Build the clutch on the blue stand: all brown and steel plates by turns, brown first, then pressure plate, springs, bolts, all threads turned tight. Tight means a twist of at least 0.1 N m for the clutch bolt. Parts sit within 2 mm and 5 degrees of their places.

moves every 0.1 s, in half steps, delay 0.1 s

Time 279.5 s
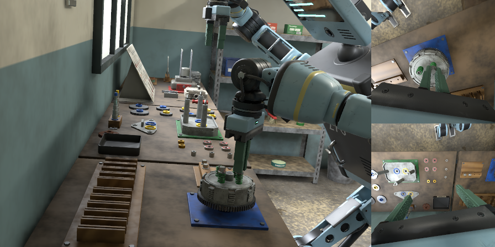C513 R525519610500600500527500404110e560499670 L536579479500600500442500418012e601538438

L500500500499614503500e500498500
L500500500499614503500
L500500500499614503500
L500500500499614503500e500500500
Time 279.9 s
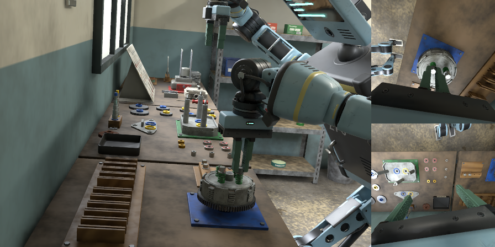C513 R525519610500600500527500404110e560499670 L536579479501600501401501489012e600538438

L500500500499614503500
L500500500499606503500
L500500500499566503500
L500500500499524503500
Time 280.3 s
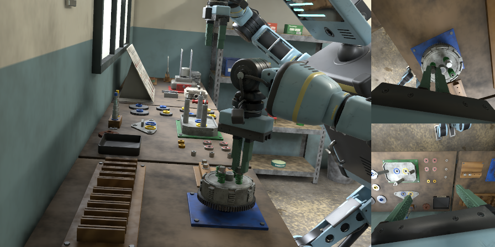C513 R525519610500600500527500404110e560499670 L536579479501600500421501562012e600539438

hold
hold
L500500500501498502512
L500500500501490502500
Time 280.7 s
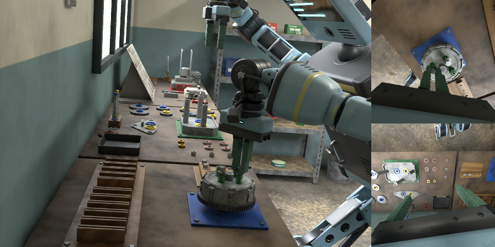C513 R525519610500600500527500404110e560499670 L536579479500600500424500565013e600539438

L500500500500452500500e500494500
L500500500499412498500
L500500500502392499500
L500500500502388499500e500498500
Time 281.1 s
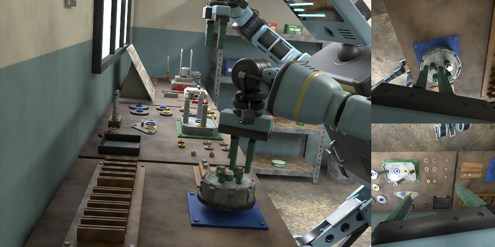C513 R525519610500600500527500404110e560499670 L536579479500600500404500527024e600539438

L500500500501388497500
L500500500501388497500
L500500500502388499500e500496500
L500500500502388499500
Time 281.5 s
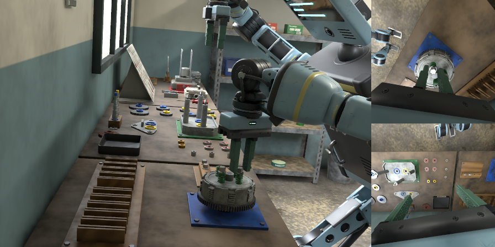C513 R525519610500600500527500404110e560499670 L536579479500600500415500447024e600539438

L502500499502390499500
L502500499501390497500e498498501
L500500500501388497500
L500500500502388499500
